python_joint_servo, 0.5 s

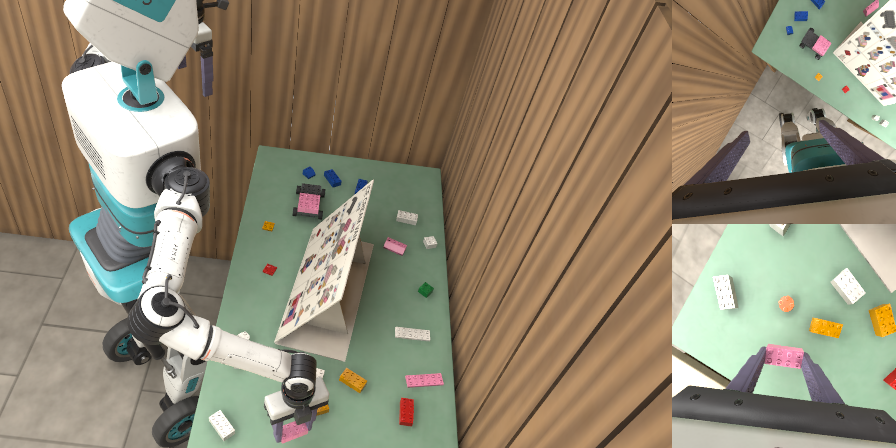R joints 88 132 -114 94 -90 64 -116, 55 -670 817, 0 0 -100, 98 -22 0, 62. L joints 112 35 -60 118 -51 115 -82, 272 138 1195, 0 0 -100, 0 -100 0, 128. Torso joints 382. Base. Camera -354 -1126 2182, 47 49 -74, 79 -60 11
right.servo_j([1.529, 2.299, -1.990, 1.634, -1.577, 1.119, -2.016])
right.gripper.move(0.062)
left.servo_j([1.949, 0.604, -1.042, 2.060, -0.882, 2.015, -1.435])
left.gripper.move(0.128)
torso.move(0.382)
base.move(0.000, 0.000, 0.000)

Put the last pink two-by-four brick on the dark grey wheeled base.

right.servo_j([1.409, 2.354, -1.641, 2.004, -1.543, 1.360, -1.644])
right.gripper.move(0.052)
left.servo_j([1.946, 0.607, -1.045, 2.066, -0.885, 2.010, -1.436])
torso.move(0.384)
